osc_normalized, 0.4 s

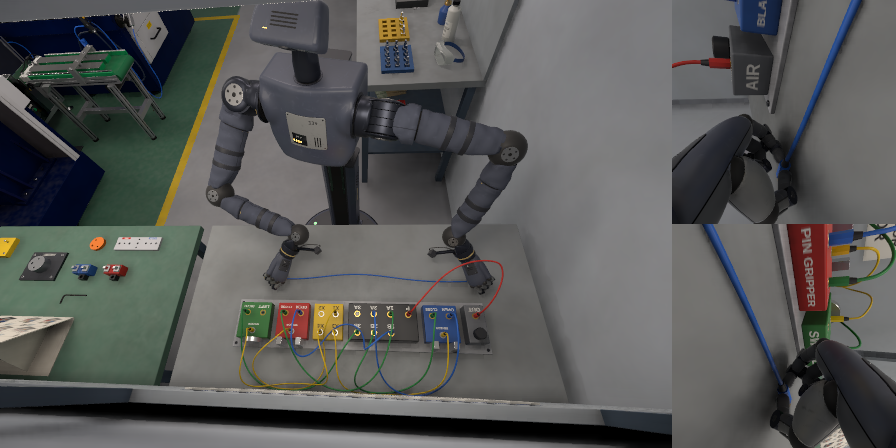R 477 -80 2, 19 -65 -73, 96 27 1, 2, tips 18 35 106, 18 58 108, 6 45 62, -10 43 56, -22 42 51. L 270 655 1, -21 65 -73, -95 -31 0, 1, tips 17 -35 106, 19 -58 107, 7 -44 68, -9 -40 60, -21 -39 54. Base. Camera 727 342 1053, -44 -22 -87, -31 95 -8

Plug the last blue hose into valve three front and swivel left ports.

[0.000, 0.002, 0.040, 0.000, 0.000, 0.000, 1.00, 0.000, 0.000, 0.000, 0.000, 0.000, 0.000, 0.000, 0.000, 0.000, 0.000, 0.000, 0.000, 0.000, 0.000, 0.000, 0.002, -0.005, 0.043, 0.000, 0.000, 0.000, 0.99, 0.000, 0.000, 0.000, 0.000, 0.000, 0.000, 0.000, 0.000, -0.020, 0.000, -0.005, -0.010, -0.002, -0.008, -0.009, 0.000, 0.000, 0.000]
